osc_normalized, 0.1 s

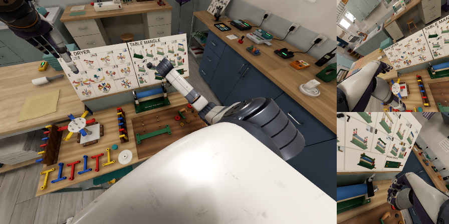R 547 -416 242, 0 0 -100, 44 -90 0, 6, tips 15 35 124, 24 55 125, 6 58 125, -10 43 56, -22 42 51. L 563 -6 569, 0 0 -100, -100 0 0, 96, tips 15 12 123, 21 -106 124, 4 -106 125, -13 -107 122, -28 -104 102. Base. Head -39 57. Camera 104 -44 782, 42 -34 -84, -63 -78 0

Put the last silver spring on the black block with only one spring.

[0.065, 0.031, 0.005, -0.001, -0.001, -0.008, 1.00, 0.000, 0.000, 0.000, 0.000, 0.000, 0.000, 0.000, 0.000, 0.000, 0.000, 0.000, 0.000, 0.000, 0.000, 0.000, 0.000, 0.000, 0.000, 0.000, 0.000, 0.000, -1.00, 0.000, 0.000, 0.000, 0.000, 0.000, 0.000, 0.000, 0.000, 0.000, 0.000, 0.000, 0.000, 0.000, 0.000, 0.000, 0.000, 0.000, 0.000, 0.000, 0.000]
